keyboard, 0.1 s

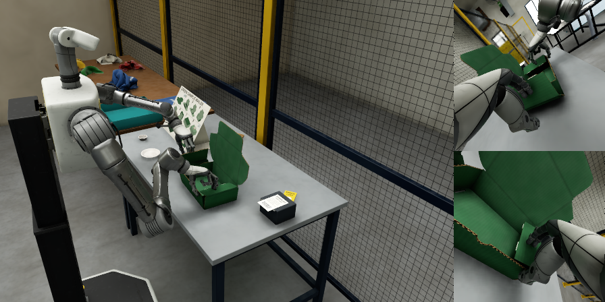R -84 980 1433, 27 95 -16, 90 -19 40, 66, tips 12 10 134, 26 91 135, 7 94 135, -11 43 71. L -196 950 1727, 19 96 -21, -63 29 72, 56, tips 13 -14 134, 25 -87 136, 7 -87 135, -11 -43 71. Base. Camera 1063, 1 48 88, 100 -2 0

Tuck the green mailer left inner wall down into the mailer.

R> x15 L> d8 f4 s14 k3 e1 l3 x1
